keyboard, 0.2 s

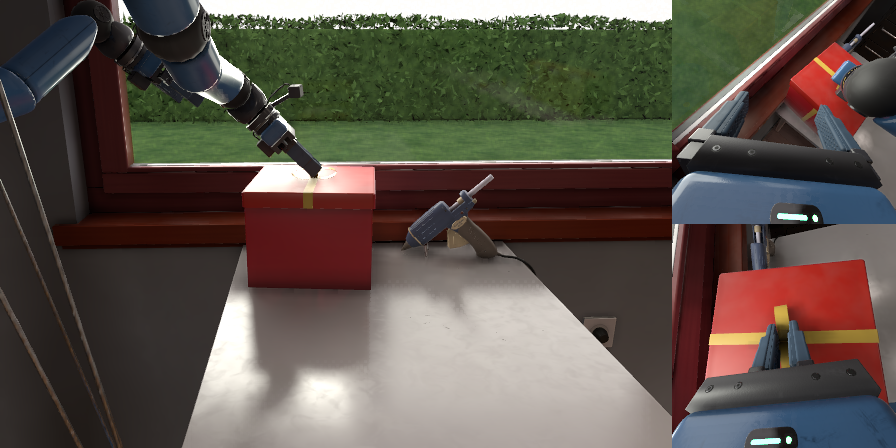R -46 250 1193, 71 71 5, 8 0 -100, 17. L -307 114 1254, 63 64 43, 56 0 -83, 94. Camera 466, 0 30 95, 100 0 0

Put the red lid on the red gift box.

R> f5 x7
